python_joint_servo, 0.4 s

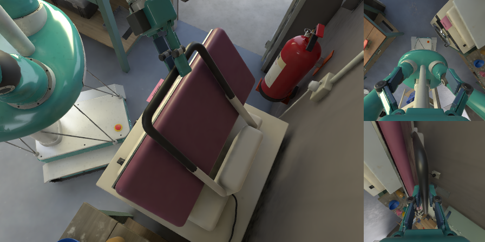R joints -13 10 106 -72 79 -1, 472 -369 404, 24 -72 -65, 48 -49 73, 18. L joints -55 20 62 -12 114 52, 303 -3 547, 0 0 -100, 0 -100 0, 96. Torso joints 516. Camera 390 -637 827, 12 35 -93, 96 -28 2
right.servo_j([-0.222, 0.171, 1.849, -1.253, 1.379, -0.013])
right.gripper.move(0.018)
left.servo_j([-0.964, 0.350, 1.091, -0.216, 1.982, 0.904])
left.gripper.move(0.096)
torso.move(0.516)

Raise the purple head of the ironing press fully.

right.servo_j([-0.202, 0.186, 1.799, -1.273, 1.375, -0.039])
right.gripper.move(0.000)
left.servo_j([-0.963, 0.356, 1.085, -0.216, 1.983, 0.903])
